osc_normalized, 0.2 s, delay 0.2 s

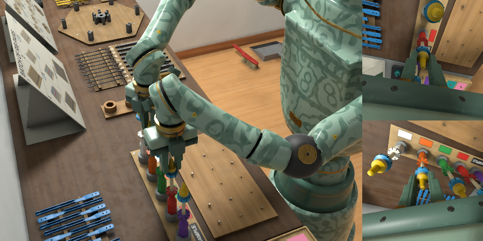R 591 -44 971, 0 0 -100, -53 85 0, 21. L 591 105 972, 0 0 -100, -100 -1 0, 21. Base. Camera 829 732 1706, -29 -69 -66, -92 39 0

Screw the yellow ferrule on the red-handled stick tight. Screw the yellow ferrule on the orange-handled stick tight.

[-0.002, 0.003, 0.000, 0.002, 0.000, 0.158, 0.73, 0.000, 0.000, 0.000, -0.002, -0.003, 0.158, 0.73, 0.000, 0.000, 0.000]
